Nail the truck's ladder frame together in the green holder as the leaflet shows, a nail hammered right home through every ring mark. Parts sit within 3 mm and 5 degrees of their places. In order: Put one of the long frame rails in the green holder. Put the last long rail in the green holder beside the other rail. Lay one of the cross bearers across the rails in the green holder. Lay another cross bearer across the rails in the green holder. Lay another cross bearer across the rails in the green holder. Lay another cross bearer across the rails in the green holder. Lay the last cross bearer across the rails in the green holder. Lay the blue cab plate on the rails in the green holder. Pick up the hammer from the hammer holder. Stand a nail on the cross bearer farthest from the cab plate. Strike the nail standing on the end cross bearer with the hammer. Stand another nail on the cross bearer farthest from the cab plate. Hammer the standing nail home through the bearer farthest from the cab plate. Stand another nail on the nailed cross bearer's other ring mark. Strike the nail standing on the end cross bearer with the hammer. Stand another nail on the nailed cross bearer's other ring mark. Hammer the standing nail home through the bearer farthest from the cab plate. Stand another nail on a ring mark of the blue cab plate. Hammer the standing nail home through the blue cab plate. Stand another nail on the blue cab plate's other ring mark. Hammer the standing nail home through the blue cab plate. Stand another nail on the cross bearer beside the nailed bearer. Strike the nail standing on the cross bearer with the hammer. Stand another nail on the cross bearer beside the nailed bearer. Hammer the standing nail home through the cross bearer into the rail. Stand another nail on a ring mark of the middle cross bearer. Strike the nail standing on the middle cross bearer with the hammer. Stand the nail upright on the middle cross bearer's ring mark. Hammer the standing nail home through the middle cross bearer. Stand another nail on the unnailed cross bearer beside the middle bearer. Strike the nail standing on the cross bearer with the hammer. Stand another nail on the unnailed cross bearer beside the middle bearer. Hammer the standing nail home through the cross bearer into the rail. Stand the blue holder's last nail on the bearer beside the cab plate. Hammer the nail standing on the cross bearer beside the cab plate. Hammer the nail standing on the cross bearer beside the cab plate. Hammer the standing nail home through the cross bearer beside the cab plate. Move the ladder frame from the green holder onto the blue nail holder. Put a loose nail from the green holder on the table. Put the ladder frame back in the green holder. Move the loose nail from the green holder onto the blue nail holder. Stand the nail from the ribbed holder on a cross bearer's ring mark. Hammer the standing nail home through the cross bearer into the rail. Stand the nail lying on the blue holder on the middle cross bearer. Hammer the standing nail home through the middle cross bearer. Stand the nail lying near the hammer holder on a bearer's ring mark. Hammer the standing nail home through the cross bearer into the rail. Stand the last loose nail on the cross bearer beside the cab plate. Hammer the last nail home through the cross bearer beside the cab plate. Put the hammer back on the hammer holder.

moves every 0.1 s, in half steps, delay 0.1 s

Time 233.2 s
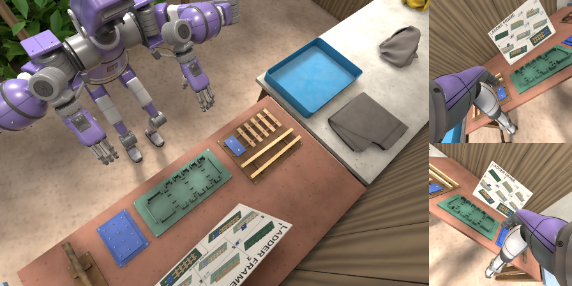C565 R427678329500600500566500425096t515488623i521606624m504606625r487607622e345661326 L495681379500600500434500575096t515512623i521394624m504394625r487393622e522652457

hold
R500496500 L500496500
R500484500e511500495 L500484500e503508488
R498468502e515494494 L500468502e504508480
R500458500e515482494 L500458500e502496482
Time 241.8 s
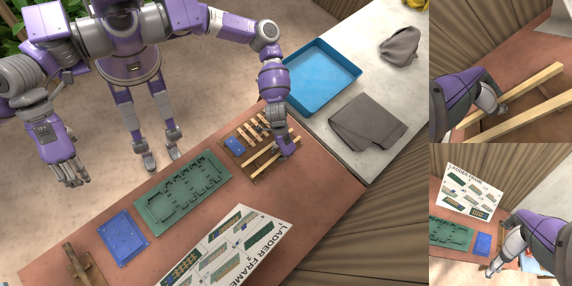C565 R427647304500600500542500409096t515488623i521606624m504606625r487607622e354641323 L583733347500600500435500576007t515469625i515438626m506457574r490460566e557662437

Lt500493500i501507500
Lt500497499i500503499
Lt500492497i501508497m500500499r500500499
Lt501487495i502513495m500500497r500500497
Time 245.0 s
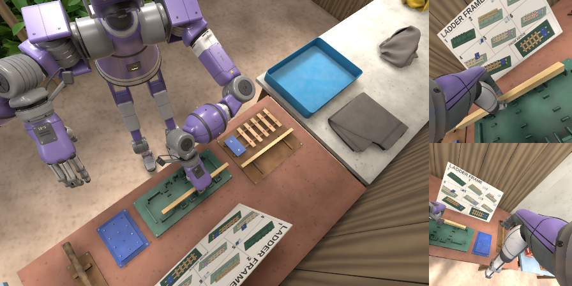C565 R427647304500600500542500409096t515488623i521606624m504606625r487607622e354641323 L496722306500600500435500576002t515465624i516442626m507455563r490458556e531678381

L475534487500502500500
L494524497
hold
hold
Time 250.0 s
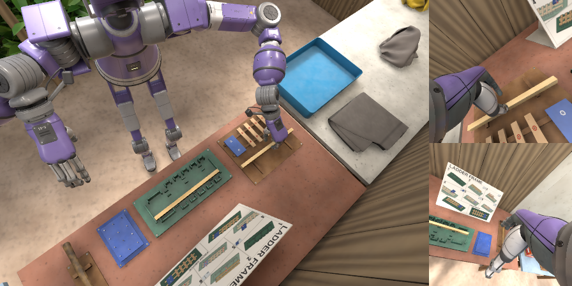C565 R427647304500600500542500409096t515488623i521606624m504606625r487607622e354641323 L573723356500600500437500578014t515473625i515433625m507456574r490460566e557654448

hold
hold
hold
L500516498
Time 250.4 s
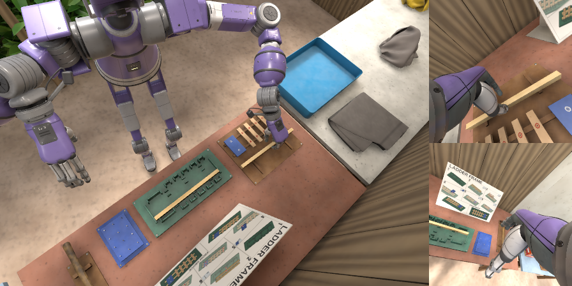C565 R427647304500600500542500409096t515488623i521606624m504606625r487607622e354641323 L574725357500600500437500578014t515473625i515433625m507456574r490460566e557654448

L502532498500502500500
L502538500
L502536500
L502520500
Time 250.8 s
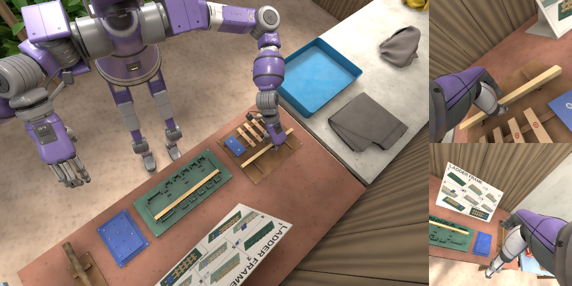C565 R427647304500600500542500409096t515488623i521606624m504606625r487607622e354641323 L574732357500600500438500578014t515473625i515433625m507456574r490460566e557657447

L500508500
hold
Lt500497500i500502500
Lt500494500i500504500
Li500504500
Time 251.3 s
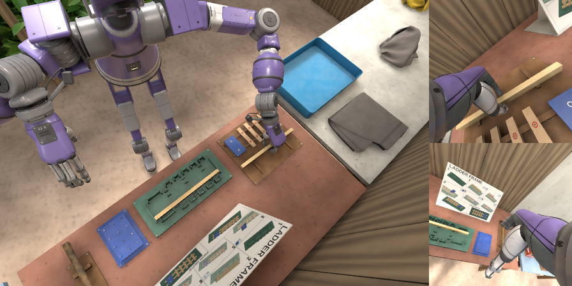C565 R427647304500600500542500409096t515488623i521606624m504606625r487607622e354641323 L574733357500600500438500578012t515472625i515434625m507456574r490460566e557657446

Lt500495500i500504500
Lt500495500i500504500
Lt500495500i500504500
Lt500495500i500505500
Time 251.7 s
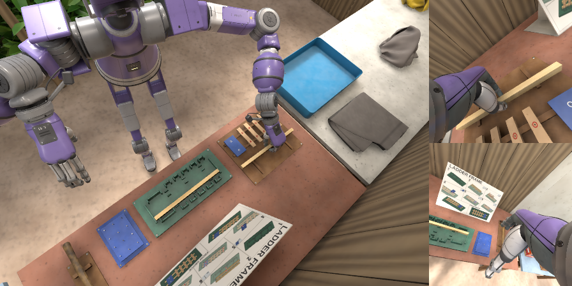C565 R427647304500600500542500409096t515488623i521606624m504606625r487607622e354641323 L574733357500600500438500578003t515466625i515438625m507456574r490460566e557657446

Lt500497499i500503499
Lt501491497i501508497m500500498r500500498
Lt501486494i502513495m500500497r500500497
Lt501485494i502513495m500500497
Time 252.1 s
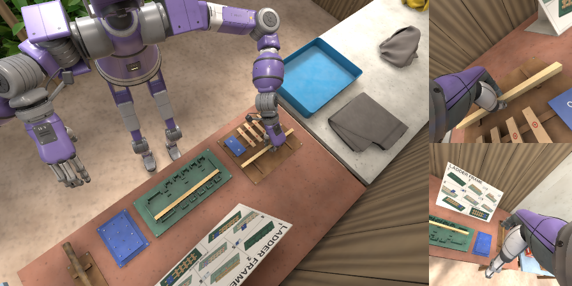C565 R427647304500600500542500409096t515488623i521606624m504606625r487607622e354641323 L574733357500600500438500578001t515464624i516440625m507456572r490460564e557657446

Li502514495m500500497r500500497
Lm500500497r500500497
Lt502486496m500500497
Lm500500497r500500497
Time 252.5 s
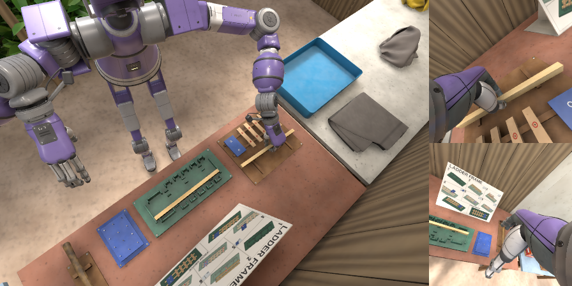C565 R427647304500600500542500409096t515488623i521606624m504606625r487607622e354641323 L574733357500600500438500578000t515463624i516440625m507456569r490460561e557657446

L500494500
L500472500t502486495m500500497r500499497
L496450498
L475444489m500500497r500499498
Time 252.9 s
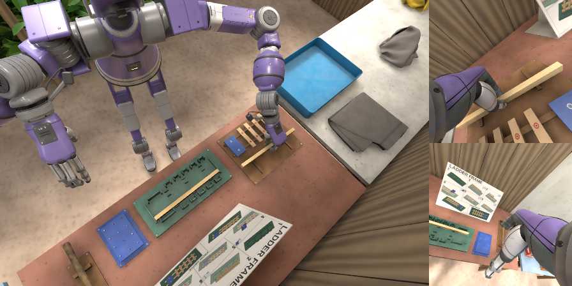C565 R427647304500600500542500409096t515488623i521606624m504606625r487607622e354641323 L574728356500600500438500578000t515463624i516440625m507456566r490459557e557655448

L450448478e505486492
L427468468
L414488458m500499499r500498499
L402500455
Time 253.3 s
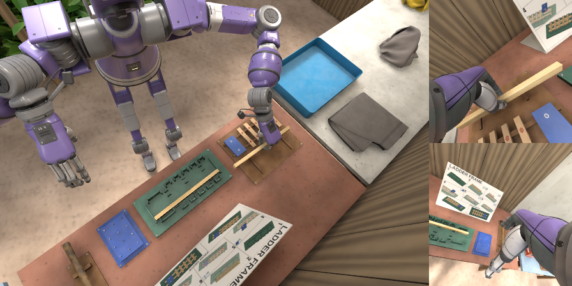C565 R427647304500600500542500409096t515488623i521606624m504606625r487607622e354641323 L560720350500600500438500578001t515463624i516440625m507456564r490458556e558656443

L398502455
L404500455502498500500
L400500455
L402500455
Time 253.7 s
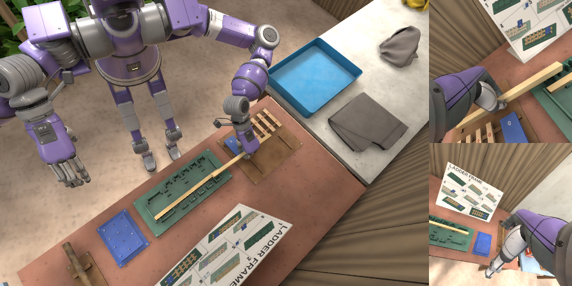C565 R427647304500600500542500409096t515488623i521606624m504606625r487607622e354641323 L539720340500600501437500578001t515463624i516440625m507455563r490457556e556666428

L400500455500500500500e475538413
L402500455e470534410
L402500455e461534411
L402502457500498500500e453534412
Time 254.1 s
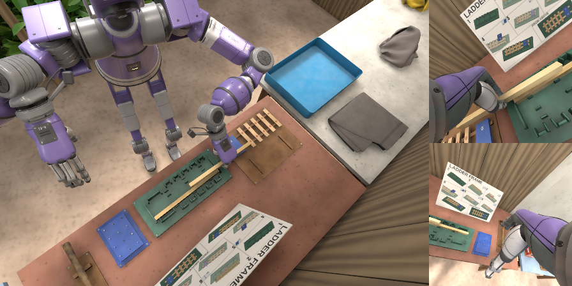C565 R427647304500600500542500409096t515488623i521606624m504606625r487607622e354641323 L518720330500600501437500578001t515463624i516440625m507455563r490457556e550674409

L402500457e445530412
L404500457e441526415
L402502455e434522418
L406508458e432518426
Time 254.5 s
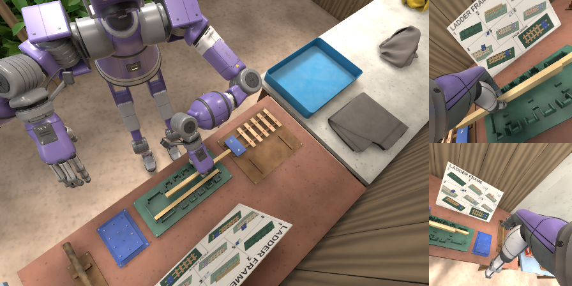C565 R427647304500600500542500409096t515488623i521606624m504606625r487607622e354641323 L496721320500600501436499577001t515463624i516440625m507455563r490457556e537680390

L420514463e436516443
L448526478e455516469
L477532489498498500500e477516491
L494524497
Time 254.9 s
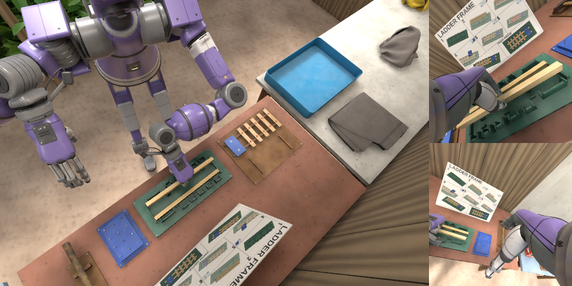C565 R427647304500600500542500409096t515488623i521606624m504606625r487607622e354641323 L484726315500600501436500576001t515463624i516440625m507455563r490457556e527683381

hold
hold
hold
L498510504
L495518506500498502500
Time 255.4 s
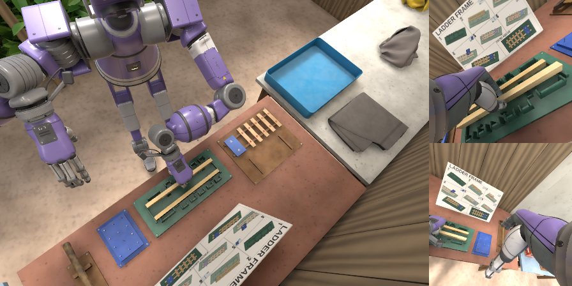C565 R427647304500600500542500409096t515488623i521606624m504606625r487607622e354641323 L484727315500600500435500576001t515463624i516440625m507455563r490457556e527684382

L496520504
L498520502500498500500
L500518500
L500518500
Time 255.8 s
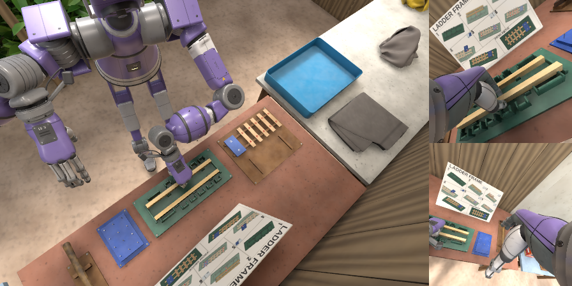C565 R427647304500600500542500409096t515488623i521606624m504606625r487607622e354641323 L483731315500600500434500575001t515463624i516440625m507455563r490457556e526686383

hold
L500504500
hold
hold
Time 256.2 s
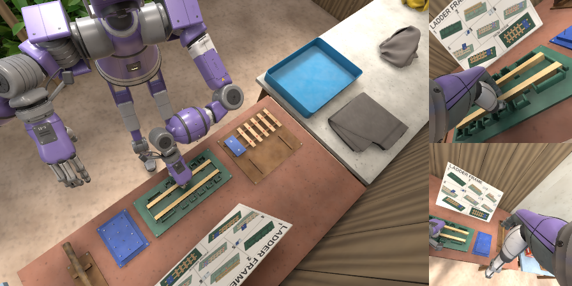C565 R427647304500600500542500409096t515488623i521606624m504606625r487607622e354641323 L483733315500600500434500575001t515463624i516440625m507455563r490457556e525687383

Lt502490497i502511497
Lt501496499i501504499
Lt500501500i500499500
Lt500501500
Lt500502500i500498500
Lt500502500i500498500
Lt500503500i499497500
Li499499500
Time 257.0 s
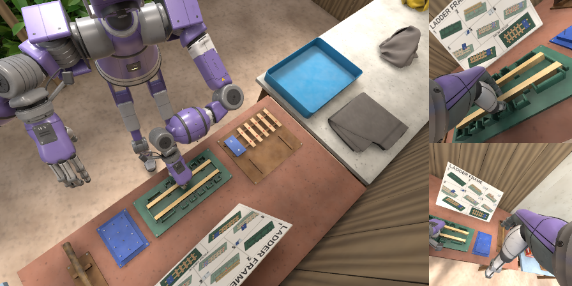C565 R427647304500600500542500409096t515488623i521606624m504606625r487607622e354641323 L483733315500600500434500575006t515466624i516437625m507455563r490457556e525687383

Li500501500
Lt500502500
L500496500t501502500
L500474500
L502450502500502500500t501503500i500499500m500500501e511478489
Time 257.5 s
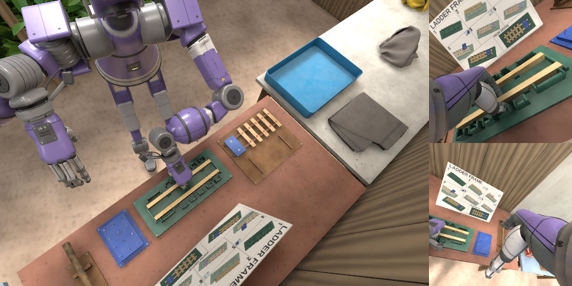C565 R427647304500600500542500409096t515488623i521606624m504606625r487607622e354641323 L484731315500600500434500575008t515469624i515437625m507455563r490457556e526686383

L515438512500510500500t500505500i499496500m500499504r500502505e530468501
L530444521500518500500m499500505r500501505
L543466531500528500500i500497500m500503506r500501505
L550488540502534500500m499501506r500501505
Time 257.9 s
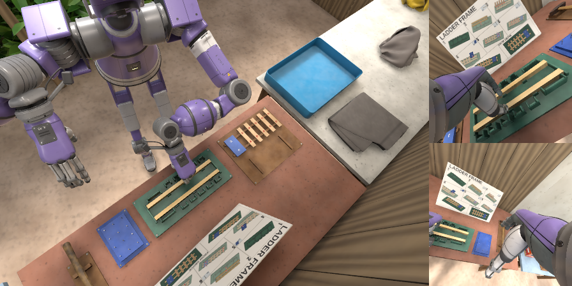C565 R427647304500600500542500409096t515488623i521606624m504606625r487607622e354641323 L489720320500600500445500584015t515474624i515433625m506456568r490458560e535680388

L554498542502536500500m500499504r500501505
L556500540500536500500m500499503r500501504
L556500542500536502500m500500502e561462587
L556500542500536502500
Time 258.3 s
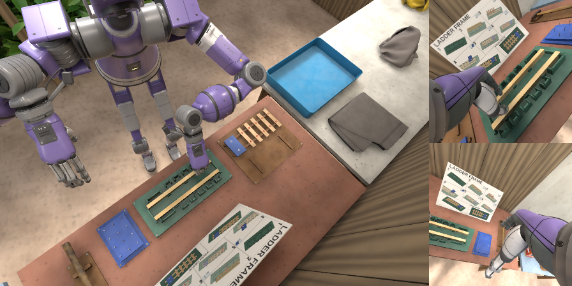C565 R427647304500600500542500409096t515488623i521606624m504606625r487607622e354641323 L501720329500600500469500595015t515474624i515432625m507456573r490459566e549674405

L554500542500536502500m500500502
L556502542500536500500m500500501
L554502540502536500500
L556500540502536500500
